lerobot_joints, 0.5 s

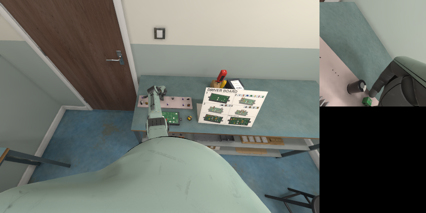R joints -19 34 43 -32 -46 20, 762 146 34, 5 -34 -94, 99 14 0, 9, tips 19 36 148, 21 76 150, 8 53 89, -13 49 80. Torso joints 790. Base. Camera 98 16 936, 52 12 -84, 23 -97 0
{"j1.pos": -18.9, "j2.pos": 34.1, "j3.pos": 42.9, "j4.pos": -32.2, "j5.pos": -45.9, "j6.pos": 20.3, "grip.pos": 8, "thumb_x.pos": 19.0, "thumb_y.pos": 35.9, "thumb_z.pos": 148.4, "index_x.pos": 20.9, "index_y.pos": 75.7, "index_z.pos": 150.2, "middle_x.pos": 7.8, "middle_y.pos": 52.6, "middle_z.pos": 89.5, "ring_x.pos": -13.4, "ring_y.pos": 48.5, "ring_z.pos": 79.6, "t1.pos": 789.8, "forward.pos": 0.0, "left.pos": 0.0, "turn_left.pos": 0.0}

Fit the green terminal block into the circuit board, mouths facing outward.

{"j1.pos": -18.9, "j2.pos": 34.0, "j3.pos": 43.1, "j4.pos": -32.1, "j5.pos": -45.9, "j6.pos": 20.2, "grip.pos": 1, "thumb_x.pos": 19.0, "thumb_y.pos": 40.9, "thumb_z.pos": 148.4, "index_x.pos": 21.4, "index_y.pos": 69.4, "index_z.pos": 150.3, "middle_x.pos": 8.1, "middle_y.pos": 52.2, "middle_z.pos": 89.1, "ring_x.pos": -13.3, "ring_y.pos": 48.6, "ring_z.pos": 79.1, "t1.pos": 789.7, "forward.pos": 0.0, "left.pos": 0.0, "turn_left.pos": 0.0}
